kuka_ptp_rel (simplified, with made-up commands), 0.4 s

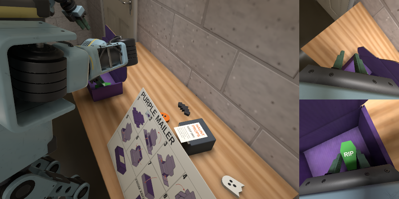R joints 89 -1 -110 82 -123 86 -44, 446 5 35, 32 -29 -90, -68 -73 0, 45. L joints 71 34 -42 100 49 -94 47, 584 216 252, 46 -11 -88, 4 -99 14, 30. Torso joints 484. Base. Camera -140 -593 677, 66 34 -67, 51 -86 6

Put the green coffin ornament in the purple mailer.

R: PTP_REL {A1 -0.93, A2 -0.52, A3 -0.67, A4 -1.47, A5 -0.69, A6 -0.78, A7 -0.15}
R: GRIP(62.6)
L: PTP_REL {A1 -0.01, A2 0.01, A3 0.01, A4 -0.06, A5 0.02, A6 0.04, A7 -0.05}
